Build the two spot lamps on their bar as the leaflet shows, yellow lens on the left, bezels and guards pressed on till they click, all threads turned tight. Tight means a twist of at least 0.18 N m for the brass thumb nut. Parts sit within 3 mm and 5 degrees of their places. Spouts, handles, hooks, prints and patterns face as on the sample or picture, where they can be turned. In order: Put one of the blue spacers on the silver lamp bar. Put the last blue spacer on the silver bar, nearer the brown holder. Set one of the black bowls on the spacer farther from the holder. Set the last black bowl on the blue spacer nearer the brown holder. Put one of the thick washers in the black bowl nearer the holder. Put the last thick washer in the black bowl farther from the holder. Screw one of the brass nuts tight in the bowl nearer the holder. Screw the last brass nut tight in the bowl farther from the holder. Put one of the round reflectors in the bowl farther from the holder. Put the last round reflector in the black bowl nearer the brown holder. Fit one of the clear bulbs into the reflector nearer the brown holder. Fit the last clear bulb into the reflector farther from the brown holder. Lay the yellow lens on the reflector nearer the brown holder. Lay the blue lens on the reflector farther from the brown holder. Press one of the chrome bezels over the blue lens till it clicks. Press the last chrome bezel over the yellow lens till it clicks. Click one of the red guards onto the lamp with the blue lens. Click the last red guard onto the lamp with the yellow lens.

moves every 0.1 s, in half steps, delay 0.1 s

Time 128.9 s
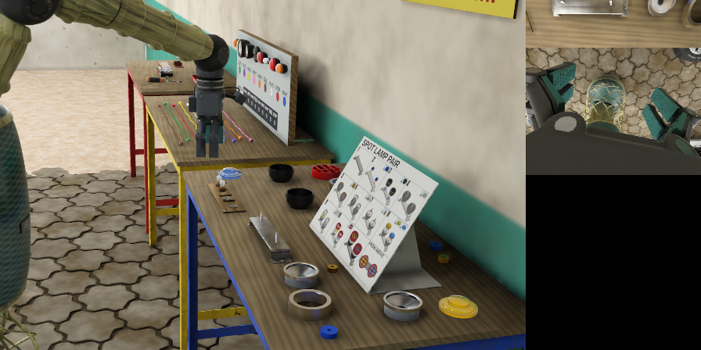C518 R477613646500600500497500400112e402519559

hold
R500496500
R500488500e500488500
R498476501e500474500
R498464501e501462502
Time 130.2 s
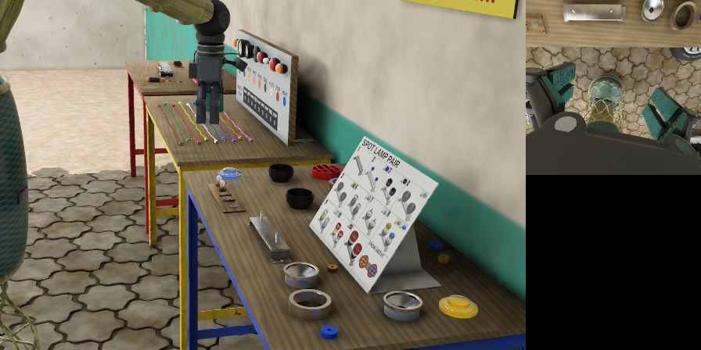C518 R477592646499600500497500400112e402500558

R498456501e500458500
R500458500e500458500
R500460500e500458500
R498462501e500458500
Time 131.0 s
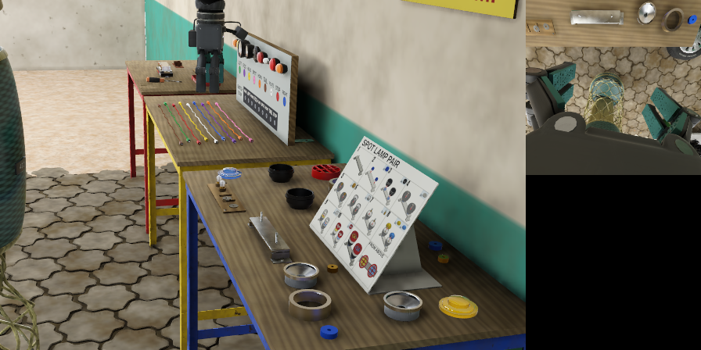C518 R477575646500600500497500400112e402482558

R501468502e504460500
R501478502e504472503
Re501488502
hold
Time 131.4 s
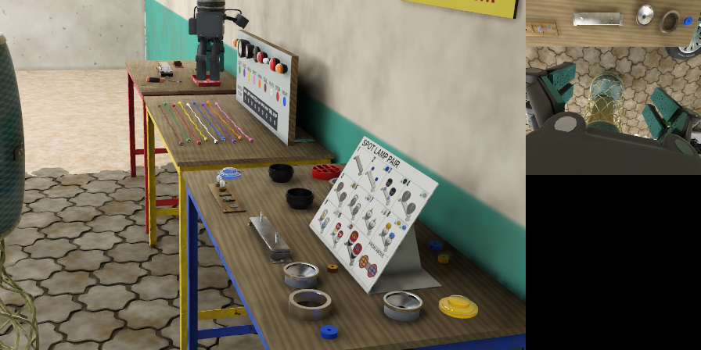C518 R477568646499600500497500400112e402474559

hold
hold
R498498501
B501500501
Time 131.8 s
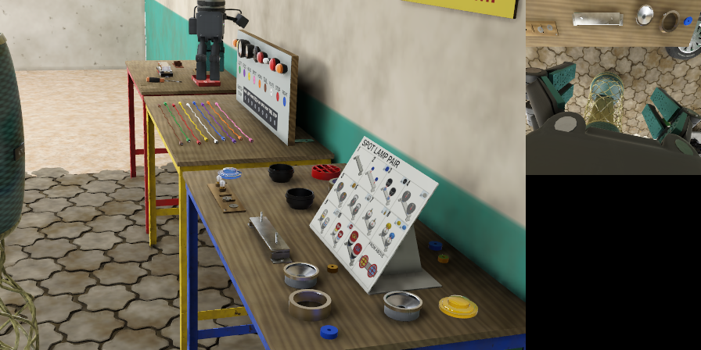C518 R477568646499600500497500400112e402474559

B506500508
B517500520
B529501535
R510506506 B540502549
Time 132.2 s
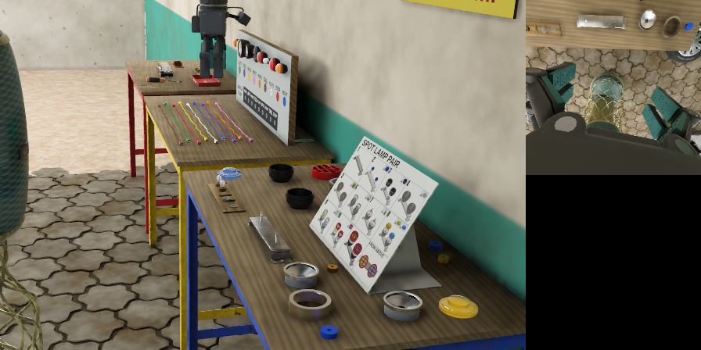C518 R480567652500600500501500400112e407474561

B549503559
R501500506 B556503566
B560504571
B562504573
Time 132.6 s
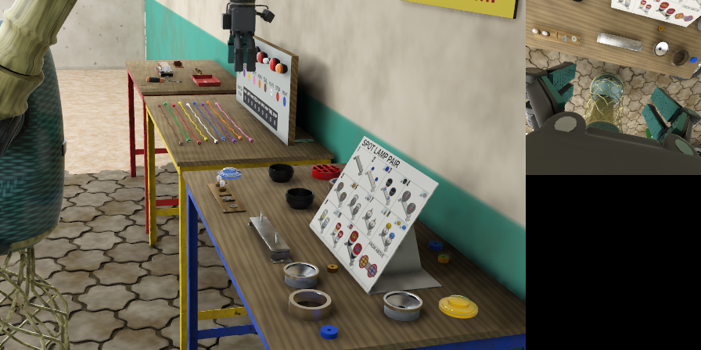C518 R496568683500600500519500402112e438474578

B561504571
B556504567
B549503559
B541502546
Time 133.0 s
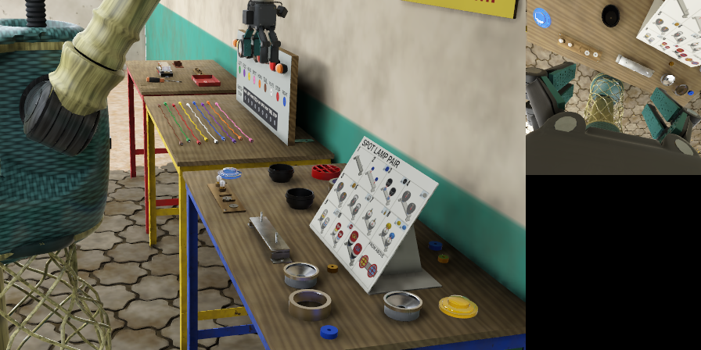C518 R506569722499600500540500408112e472474607

B530501534
B518501521
R497498495
R496496493
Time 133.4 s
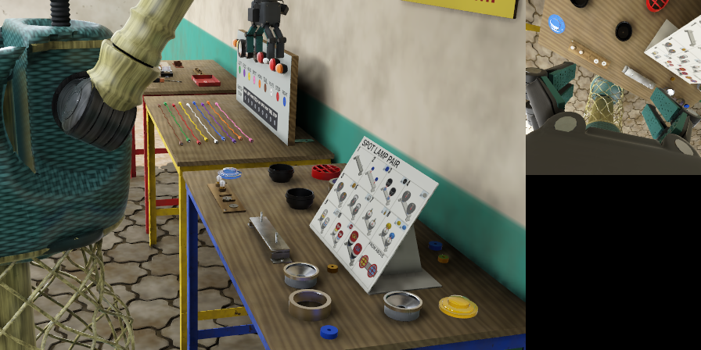C518 R509569738499600499547500412112e486474625

hold
hold
hold
hold
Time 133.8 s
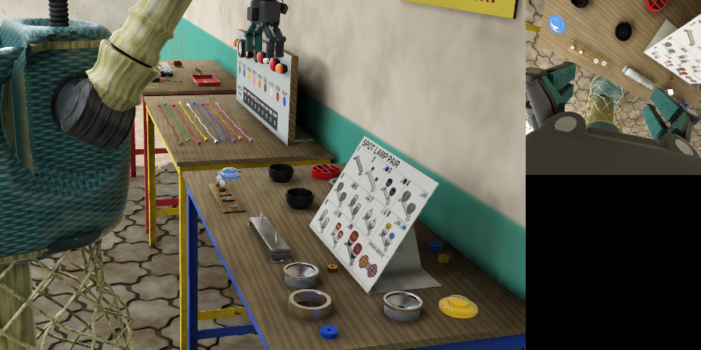C518 R508568737499600500547500412112e487474624

hold
hold
hold
hold
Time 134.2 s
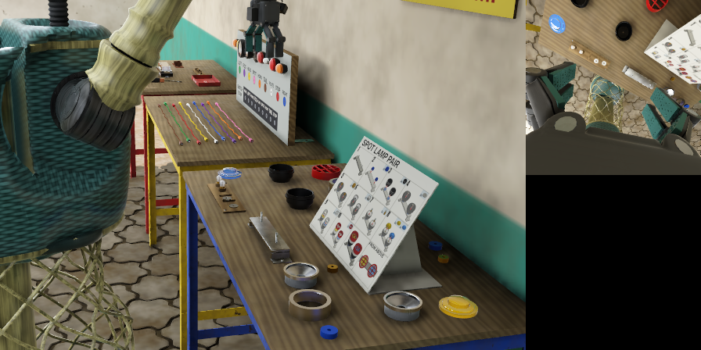C518 R508568737500600500547500412112e487474624

R502498487500500500460
R505496468500500500460
R512512443500502500460
R516534422500502500460e511498437
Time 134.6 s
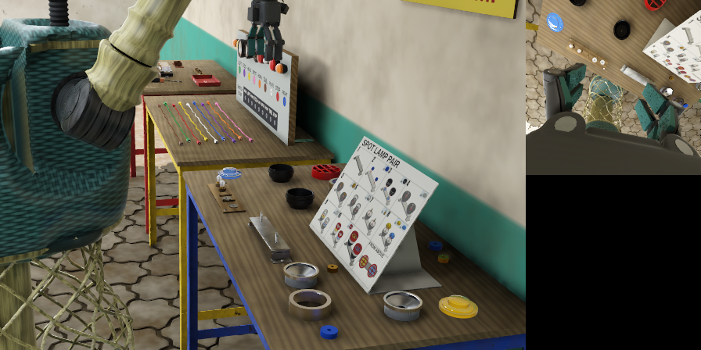C518 R509568733500600500547500412078e487473622

R522550408500502500500e517502427
R523556401500504500500e516504422
R521560397e513506424
R521560397500504500500e511508425
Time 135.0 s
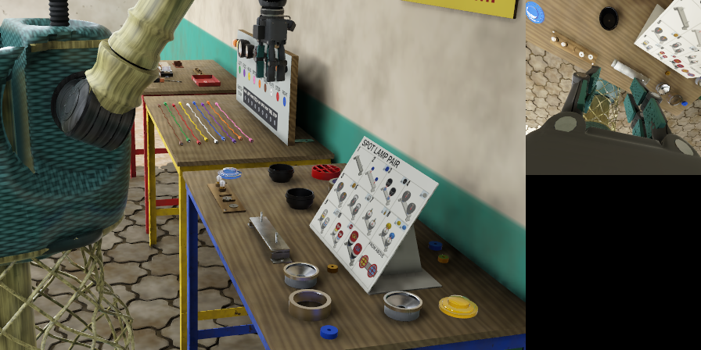C518 R513579713500600500545501411052e489473607

R522560399500504500500e509510426
R522560399498504501500e510514428
R521560397497504499500e509516429
R522560396499504498500
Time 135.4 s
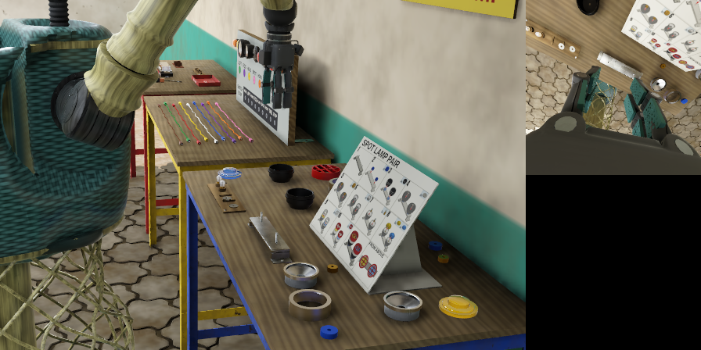C518 R518593691499600501542501409052e492476590

R521560397500504500500
R522560399498504501500e507520434
R523560401497504499500e507522434
R523560401497504499500e505524435
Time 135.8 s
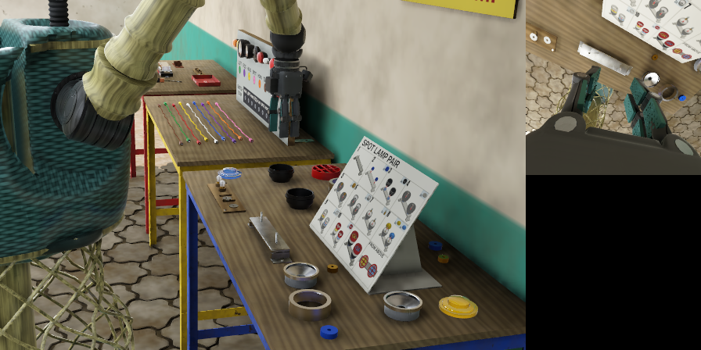C518 R523606668499600501540501408052e493480574

R522560399499504498500e501524436
R522560399499504498500e498524435
R522560399497504499500e497526437
R523560398497504499500e497528440
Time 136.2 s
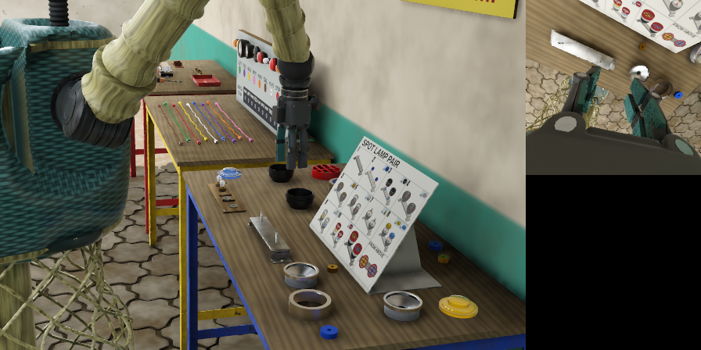C518 R527619646499600501537501407052e494486559

R523560398499504498500e494528439
R524560400499504498500e495530441
R524560400497504499500e494530444
R524560400497504499500e491530448
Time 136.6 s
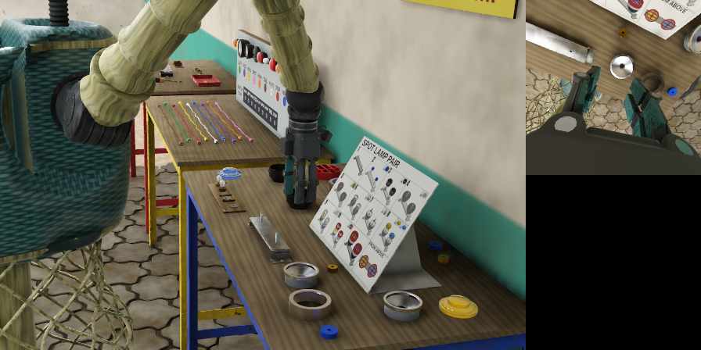C518 R532633623499600501534501406052e493494544

R525560397497504499500e491530450
R523560398497504499500e492510477
R523560398497504499500e501474531
R526560399497506499500e512456571
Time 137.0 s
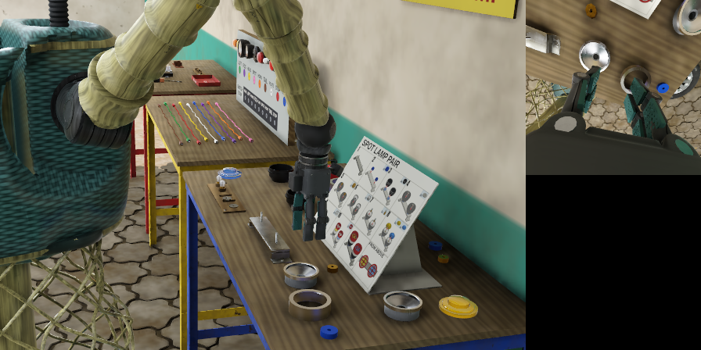C518 R536647601499600501532501405052e492500534

R525558401e522470568
R524558400499504498500e526496538
R523558398499504498500e528516510
R523558401499504498500
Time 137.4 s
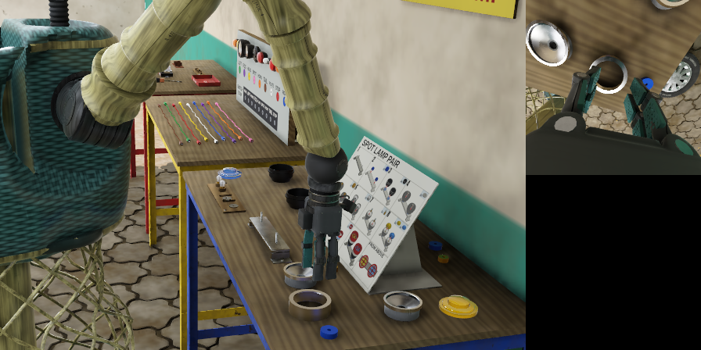C518 R541659579499600501528501404052e495496543

R522554419
R515546441497502499500
R507536464
R504526482
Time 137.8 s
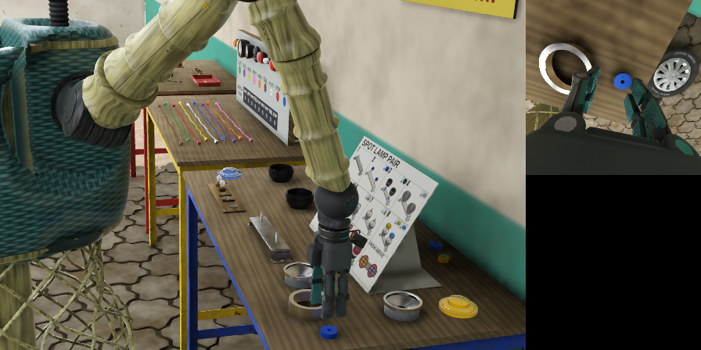C518 R545671563499600500527501404052e499504537

R502512495
R500502500
hold
hold
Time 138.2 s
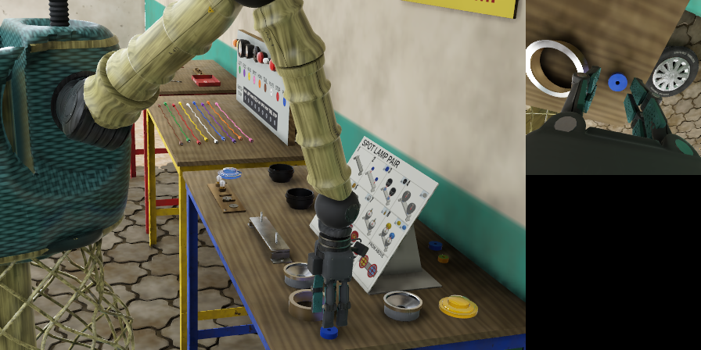C518 R545673561500600500527500404052e502506538

hold
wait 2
R499498503
hold
hold
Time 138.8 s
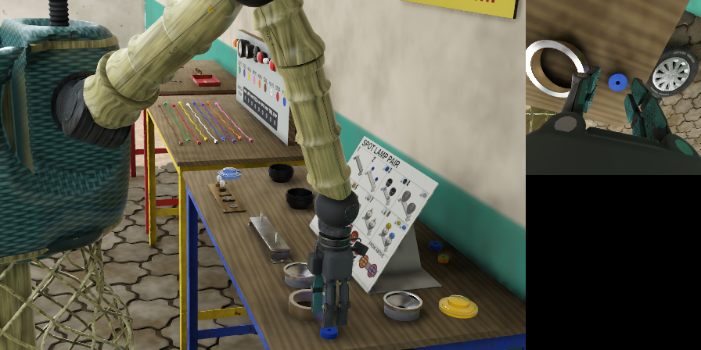C518 R545673561500600500527500404052e502506538

hold
R502516492e505516488
R505532484e516528487
R502538487
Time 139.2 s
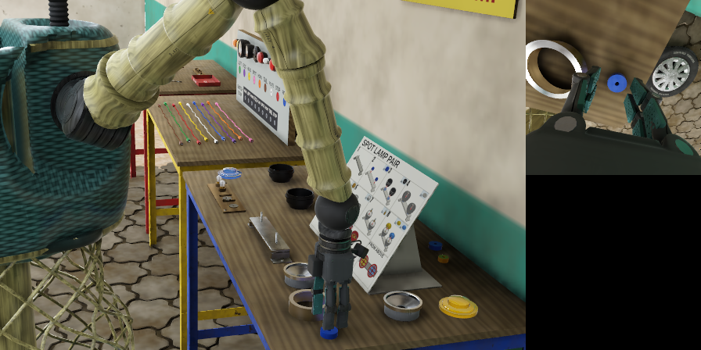C518 R546676560500600500527500404052e502507537

R500530496
R498516501
hold
hold
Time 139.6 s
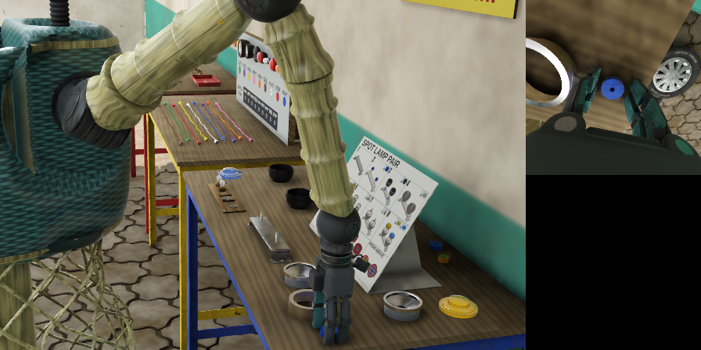C518 R546681559500600500527500404052e507512538

R498498501500502500478
hold
R500500500500500500500
hold
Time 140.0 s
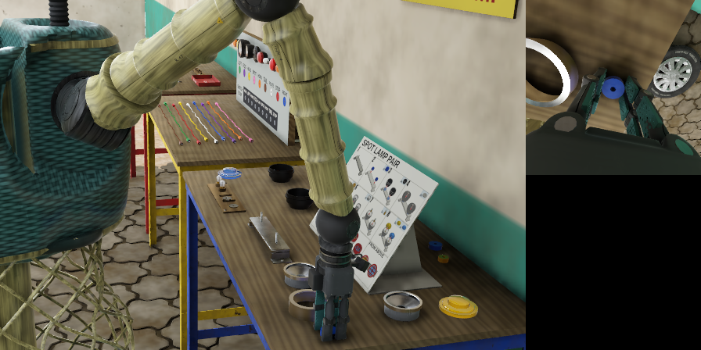C518 R546681559500600500526500403033e507512538

hold
R499498503500500500496
R500500500
hold
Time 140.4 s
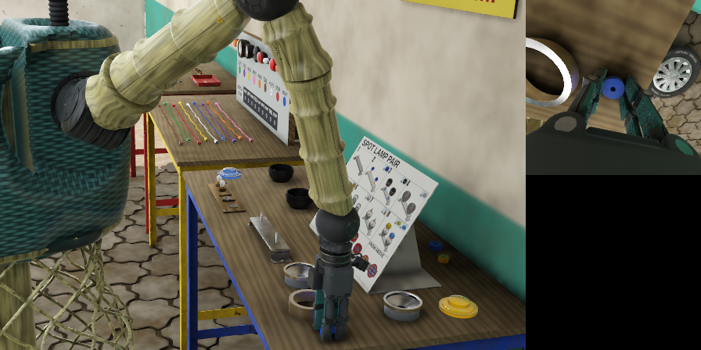C518 R546681559500600500526500404033e507512538

hold
R498478505
R498456513
R491438537e467454511
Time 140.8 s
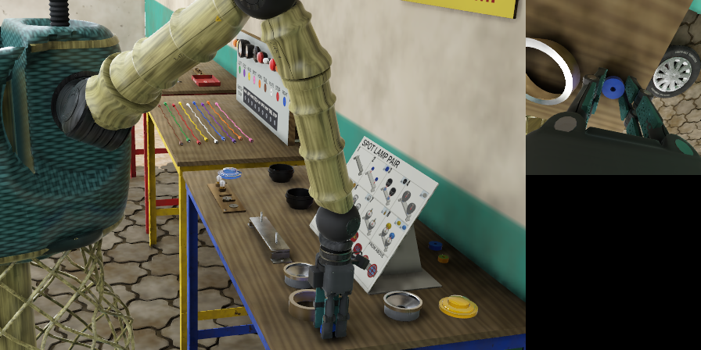C518 R546678560500600500526500403033e506511537

R482434567e475448534
R478448597e499450569
R474468618e522458593
R471482626e531466609
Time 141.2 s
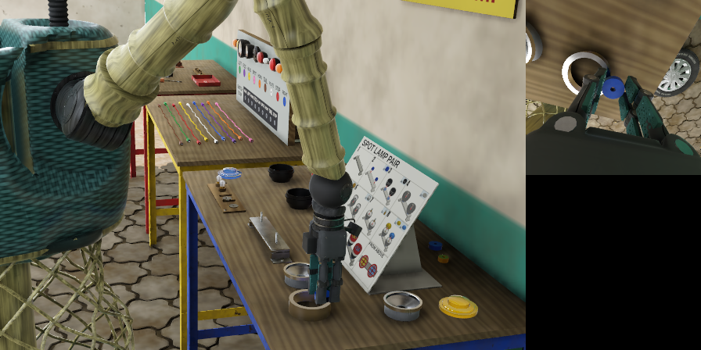C518 R543667576500600500526500404033e502500546

R470488624e529472614
R469488622e524478613
R471486626e516480612
R471488626e511484611
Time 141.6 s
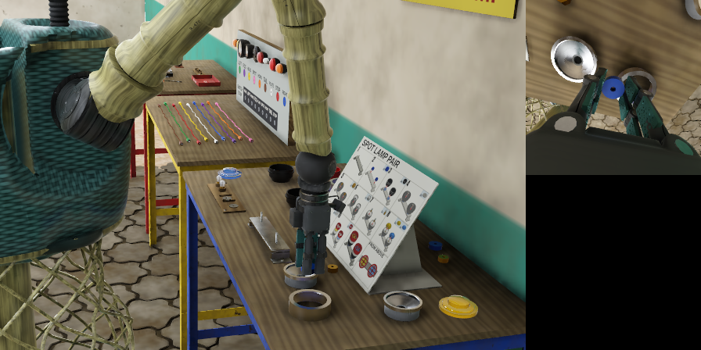C518 R537664602500600499526499404033e508493573

R471488626e506486606
R471488626e501488600
R473488625
R472490623
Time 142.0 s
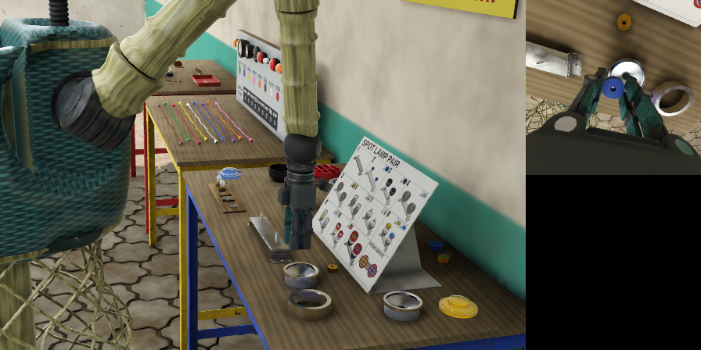C518 R531661630500600499526499404033e510489599

R475490619
R479496606e496504566
R483502585
R490510556
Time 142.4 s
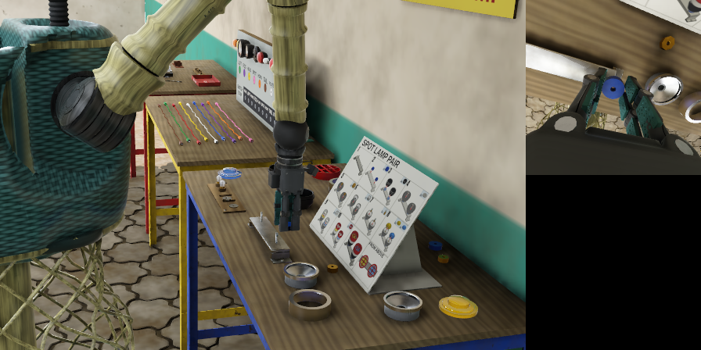C518 R526660654500600499526499404033e508488619

R495514532
R499510514
hold
hold
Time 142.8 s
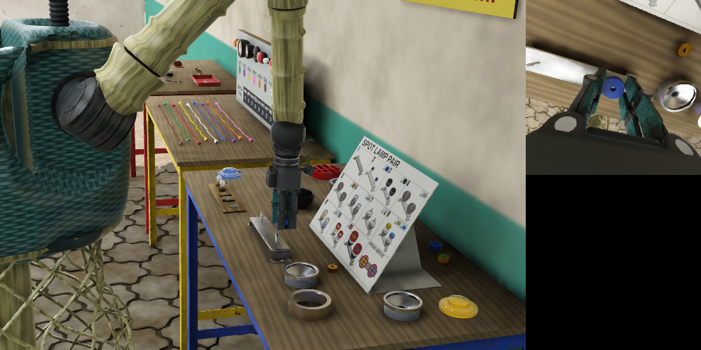C518 R525663660500600500526500404033e508490626

hold
hold
R487504498
R475510496498500501500
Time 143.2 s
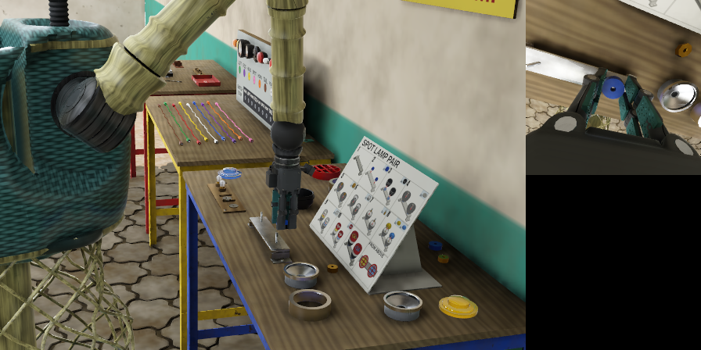C518 R525663660500600501526500404033e508490626

R476514495
R487516498
R495522498
R500526500
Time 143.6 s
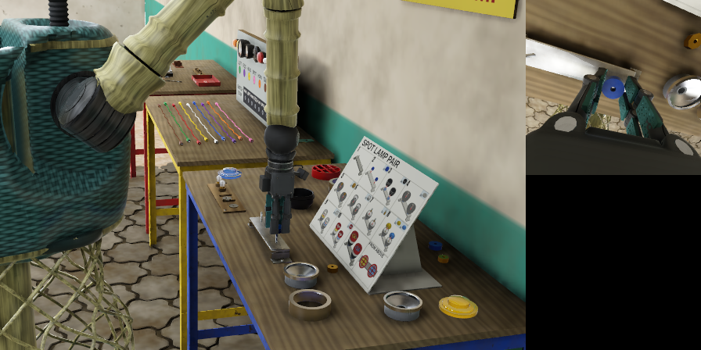C518 R521666659500600500526500404033e507491632

R500528500
R498530501
R498526501
R500520500
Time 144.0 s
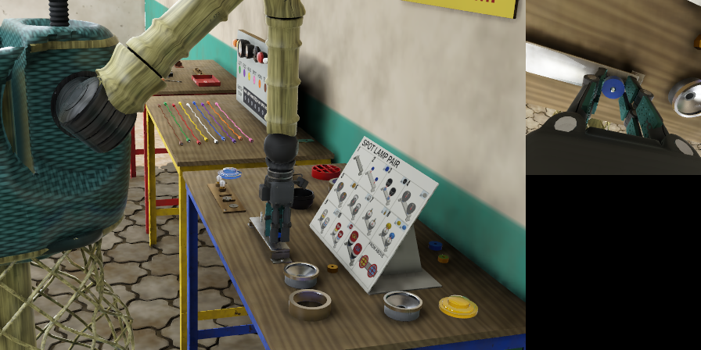C518 R521672659500600500527500404033e509495639

hold
hold
hold
R498500501500500500513
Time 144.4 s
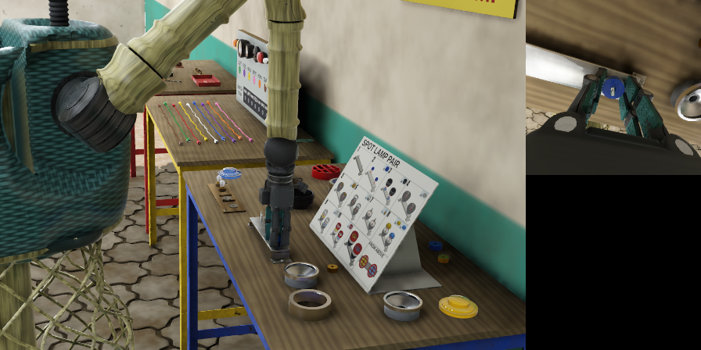C518 R521674659500600500527500404033e510498642

hold
hold
hold
R500488500
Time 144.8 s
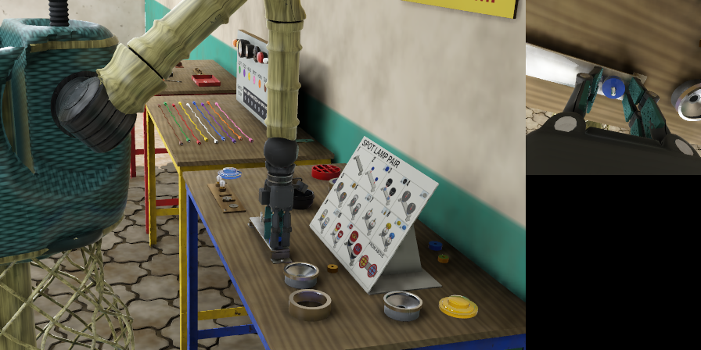C518 R521674659500600500527500404046e510498642

R500468500
R504440500
R513412502e480444385
R531396506500500500506e479448359
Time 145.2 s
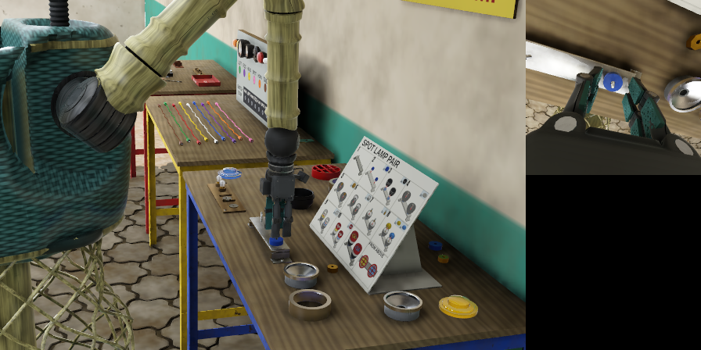C518 R522665659500600500526500404046e508492635

R554394507e484462356
R576402513500500500500e493482371
R594414517e505500397
R604426518e512512422
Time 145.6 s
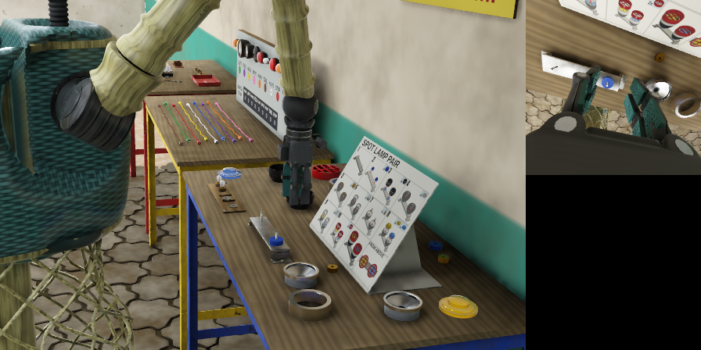C518 R534643661500600500526500404052e504484606

R606428519e515516444
R608428518499500498500e516516459
R606428519e517516472
R608432518e519518485
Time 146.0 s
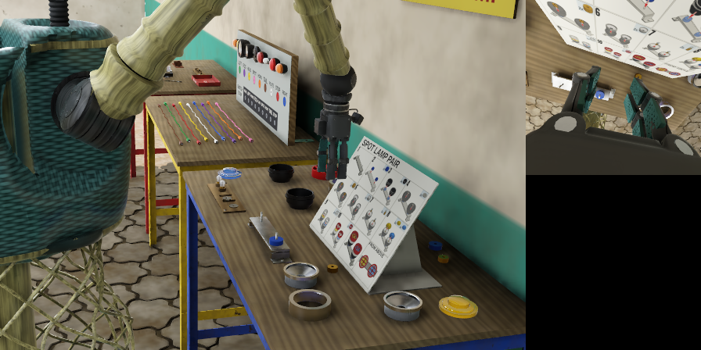C518 R556627664500600500526500404052e506487592

R610434517e522522495
R613440518e526526506
R616448520e532530517
R621460520e541538528
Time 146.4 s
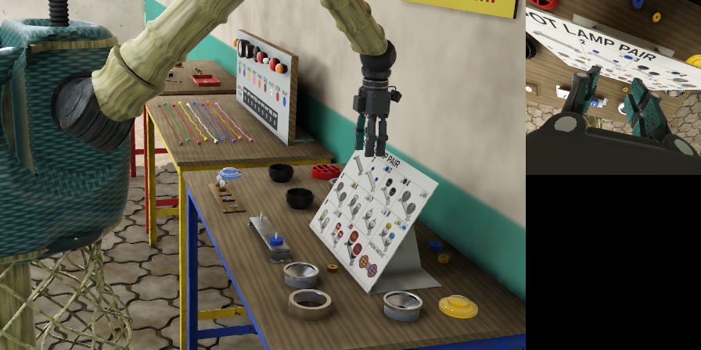C518 R580613668499600500527500404052e511492590

R624474521e548546537
R625496520e553558546
R625518520e560572554
R618542519499502498500e561582556
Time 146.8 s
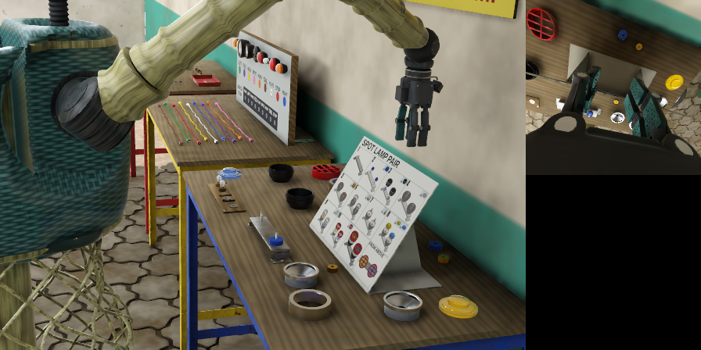C518 R606608672499600500527500404052e521502597

R608566518
R584592515
R553614509
R526624506e535574522
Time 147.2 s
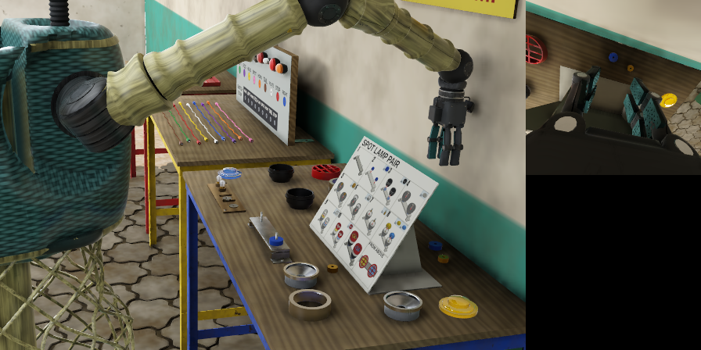C518 R627624675499600500526500403052e534521609

R508628502
R498632501
R497630502
R497618502
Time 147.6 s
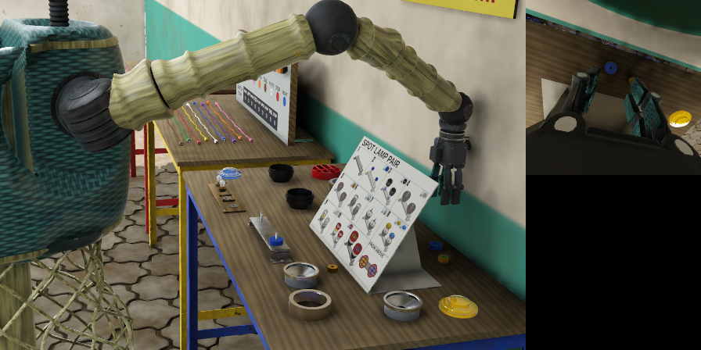C518 R629651675499600500526500403052e541536614

R497600502e518558513
R497574499
R497550499
R498526501
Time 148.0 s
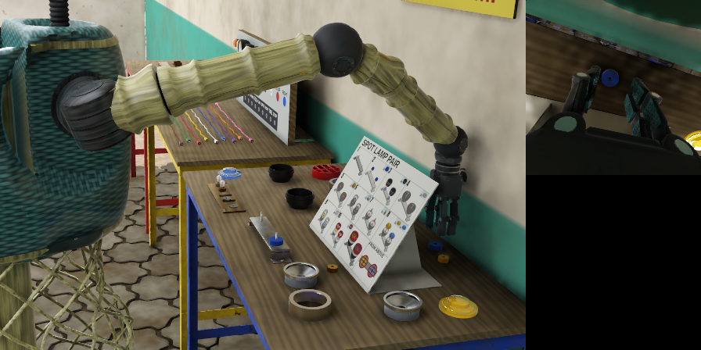C518 R629670675500600500526500403052e545548617

R499510503
R498500501
hold
hold
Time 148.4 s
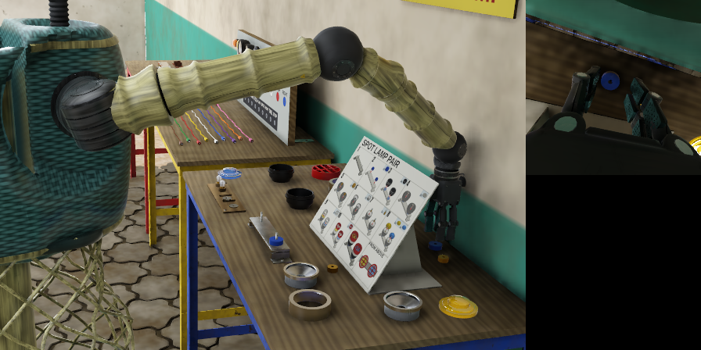C518 R629673675500600500526500404052e545550618

hold
R495510503
R494522506
R494530506
R496532505
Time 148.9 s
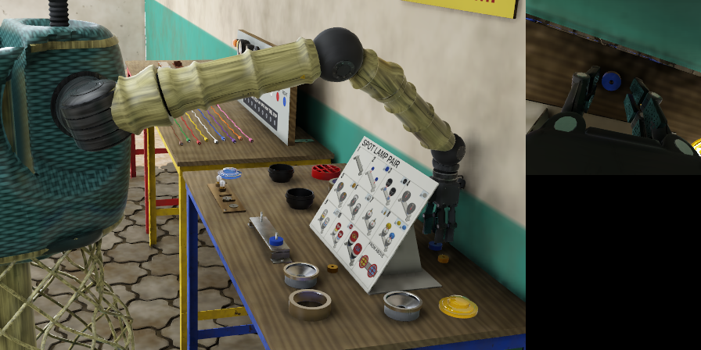C518 R628675676500600500526500404052e546551618

R497526502
R498518501
hold
hold
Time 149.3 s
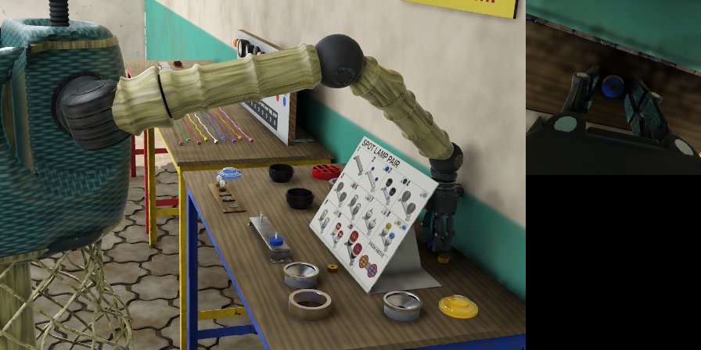C518 R628680676500600500526500403052e546555620

R500498500500500500478
hold
hold
R498500501
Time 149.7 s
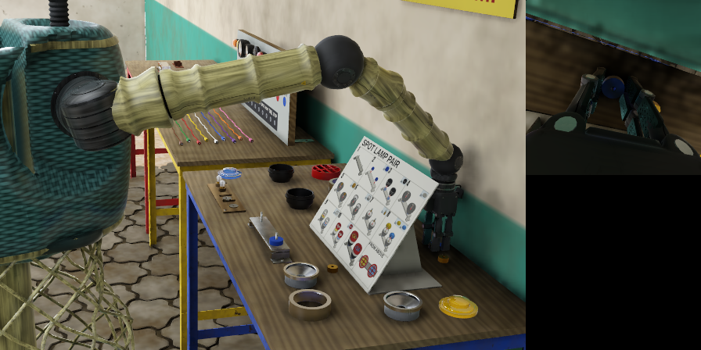C518 R628681676500600500526500403033e546555620

hold
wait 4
R497500499
hold
hold
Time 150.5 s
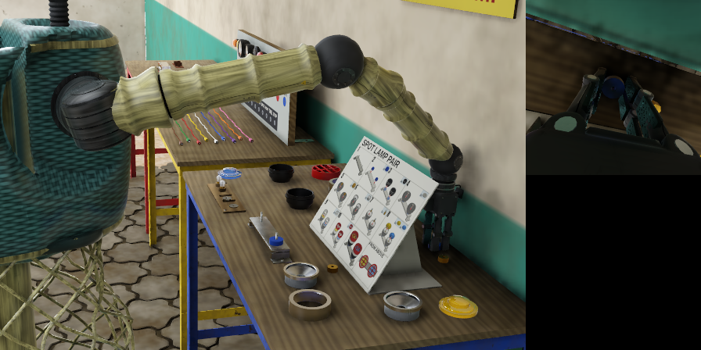C518 R628681676500600500526500403033e546555620

R500500500
R500496500
R500478500
R500454500
R498422501e488452479
R499396503
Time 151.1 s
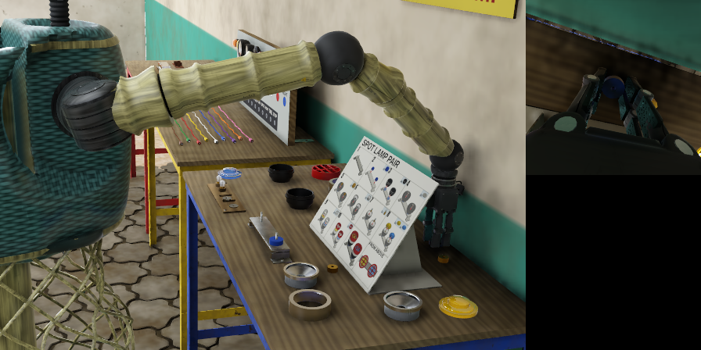C518 R628677676500600500526500403033e546551619

R498378501
R498372501
R501368502e477436479
R498370501
